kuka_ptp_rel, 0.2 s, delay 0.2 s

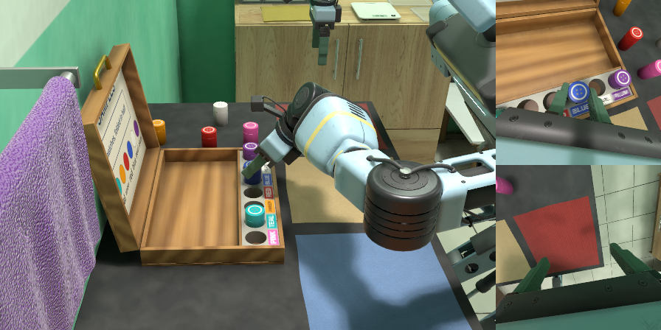R joints 22 118 22 119 118 -83 35, 412 -384 173, 0 0 -100, 0 -100 0, 110. L joints 121 23 -89 104 -124 69 -122, 587 -8 69, 53 -30 -79, -49 -87 0, 35. Torso joints 292. Base. Camera 623 975 680, -2 -85 -53, -100 2 0

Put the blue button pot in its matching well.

L: PTP_REL {A1 -0.39, A2 0.00, A3 -0.23, A4 -0.05, A5 -0.49, A6 -0.26, A7 0.13}
L: GRIP(28.9)
